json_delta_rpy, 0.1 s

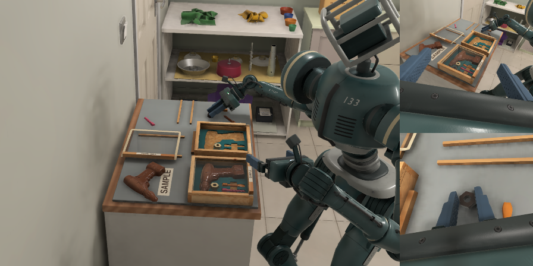R 157 -637 32, 77 -24 -60, -29 -96 0, 27. L 433 97 319, -14 -96 -25, -98 17 -10, 110. Base. Camera 1155 932 1032, -44 -74 -51, -87 50 3

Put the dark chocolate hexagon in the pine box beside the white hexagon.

{"right": {"grip": 0.20}}
